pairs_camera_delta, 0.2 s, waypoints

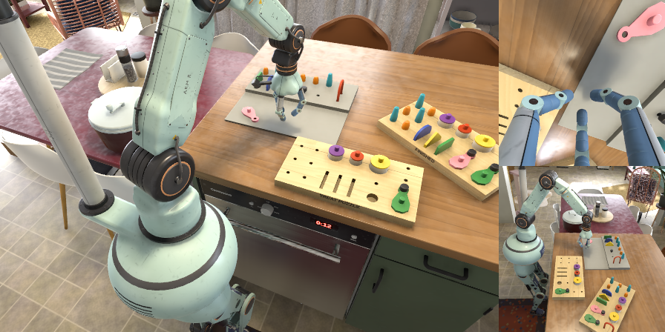R 118 -170 1075, 7 69 72, 47 -66 59, 30, tips 0 -23 146, 20 11 146, -20 12 146. Base. Camera 1690, -6 -68 -73

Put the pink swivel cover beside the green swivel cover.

position x=-38 y=-24 z=+28 rotation rx=+0.9 ry=+4.9 rz=+5.6 grip=-1 thumb thumb_x=+0 thumb_y=+0 thumb_z=+0 index index_x=-1 index_y=+0 index_z=+0 middle middle_x=+0 middle_y=+0 middle_z=+0 | base forward=+0 left=+0 turn_left=+0.0
